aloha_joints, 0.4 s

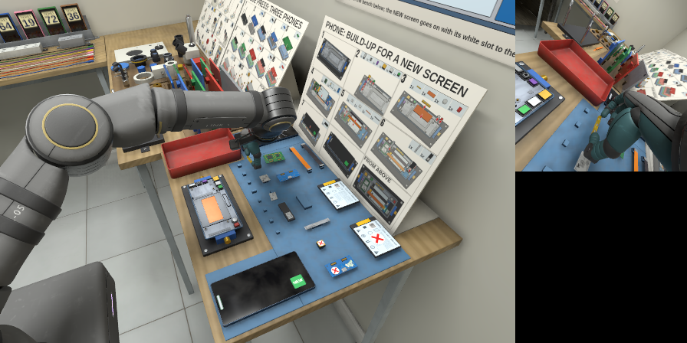R joints 130 -64 128 62 85 76 -93, 520 319 38, -6 -1 -100, 5 100 -1, 19, tips 13 16 91, 14 59 92, 5 36 58. Torso joints 476. Base. Camera 336 -221 508, 26 70 -66, 92 -39 -5
[2.263, -1.113, 2.227, 1.087, 1.492, 1.325, -1.620, 0.24, 0.013, 0.016, 0.091, 0.014, 0.059, 0.092, 0.005, 0.036, 0.058, 0.476, 0.000, 0.000, 0.000]

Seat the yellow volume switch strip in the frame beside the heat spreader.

[2.154, -0.981, 2.133, 1.485, 1.439, 1.485, -1.755, 0.20, 0.013, 0.017, 0.090, 0.014, 0.056, 0.091, 0.005, 0.036, 0.058, 0.477, 0.000, 0.000, 0.000]
